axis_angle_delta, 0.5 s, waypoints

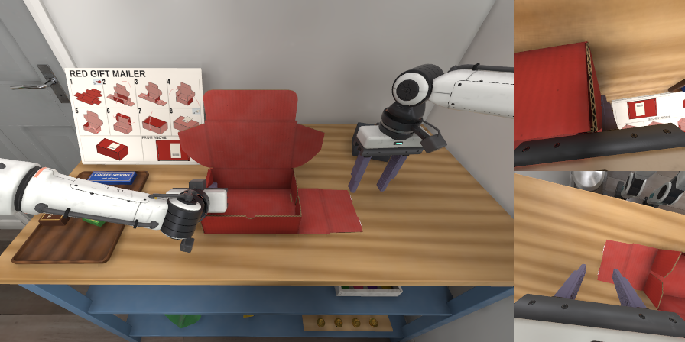R 540 -280 945, 0 0 -100, -6 100 0, 64. L 590 132 883, 80 -1 -59, 1 100 0, 9. Base. Head 0 44. Camera 151 0 1371, 72 0 -69, 0 -100 0

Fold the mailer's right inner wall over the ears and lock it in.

right position: -0.1 -1.0 -3.2; rotation: -0.61 0.72 0.33 0.1; gripper: 0.1
left position: 0.1 0.1 -0.4; rotation: 0.02 -0.98 0.20 0.4; gripper: 0.0
base: 0.0 0.0 0.0
